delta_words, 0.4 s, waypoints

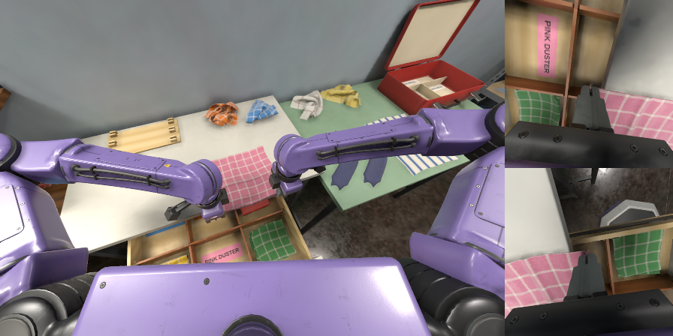R 95 514 228, 0 100 0, 34 0 -94, 2. L -109 514 158, 0 100 0, -34 0 94, 2. Base. Camera 649, 0 85 53, 100 0 0

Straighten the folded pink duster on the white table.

R left 7 down 2 away 21 tipaway 0 close 1 L left 7 down 1 away 18 tipaway 0 close 2 B500500500
